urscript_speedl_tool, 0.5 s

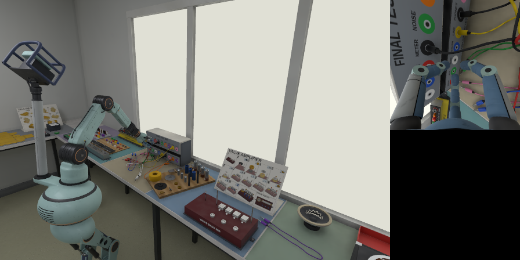R -382 719 1753, 55 74 38, -72 65 -24, 25, tips 0 -20 147, 18 10 146, -17 10 147. Base. Camera 857, 1 31 95, 100 -2 0

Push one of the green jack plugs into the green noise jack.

speedl(in_tool([0.015, 0.071, 0.078, -0.09, 0.42, 0.10]), a=5)
rq_move(211)
set_thumb([0.000, 0.000, 0.000])
set_index([0.000, 0.000, 0.000])
set_middle([0.000, 0.000, 0.000])
set_base([0.000, 0.000, 0.000])
